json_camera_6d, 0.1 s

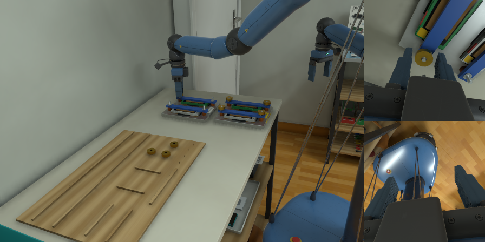R 635 -209 1453, 6 90 44, 87 -26 42, 94. L -10 -131 1427, 6 90 44, -10 44 -89, 39. Base. Camera 567, -6 -90 -44
{"right": {"position": [0.635, -0.209, 1.453], "rotation": [-0.495, -0.351, 0.795, 0.867, -0.264, 0.423], "gripper": 0.094}, "left": {"position": [-0.010, -0.131, 1.427], "rotation": [0.993, -0.012, -0.120, -0.102, 0.443, -0.891], "gripper": 0.039}, "base": [0.000, 0.000, 0.000]}

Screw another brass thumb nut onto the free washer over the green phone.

{"right": {"position": [0.635, -0.209, 1.453], "rotation": [-0.495, -0.351, 0.794, 0.867, -0.264, 0.423], "gripper": 0.094}, "left": {"position": [-0.011, -0.146, 1.416], "rotation": [0.995, -0.023, -0.096, -0.076, 0.443, -0.893], "gripper": 0.043}, "base": [0.000, 0.000, 0.000]}
